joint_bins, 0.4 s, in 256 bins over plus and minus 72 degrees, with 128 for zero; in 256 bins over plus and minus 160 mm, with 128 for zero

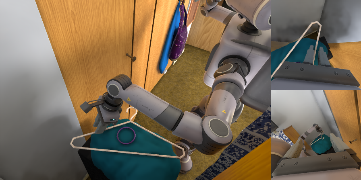R joints 82 31 -30 135 -95 58 54, 271 -2 1371, 20 98 -7, 91 -21 -35, 94. L joints 45 95 -37 93 75 -84 -126, 383 639 1072, 23 33 -91, 81 -59 -1, 19. Torso joints 422. Camera 125 854 1642, 32 -59 -74, -85 -53 5

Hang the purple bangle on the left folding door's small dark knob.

128 128 128 128 128 128 128 255 129 129 132 134 125 112 155 233 128
